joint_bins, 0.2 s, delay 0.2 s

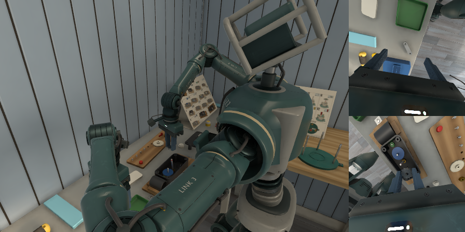R joints 117 6 -119 107 -68 60 16, 357 18 1001, 0 0 -100, 95 -32 -1, 27. L joints 123 88 -121 126 -87 91 -51, 327 366 1028, 0 0 -100, -100 -1 0, 99. Torso joints 446. Base. Camera -48 632 1494, 48 -76 -43, -84 -54 1

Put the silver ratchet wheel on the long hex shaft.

129 126 126 128 129 126 128 1 128 129 128 128 128 128 128 229 128 128 128 128
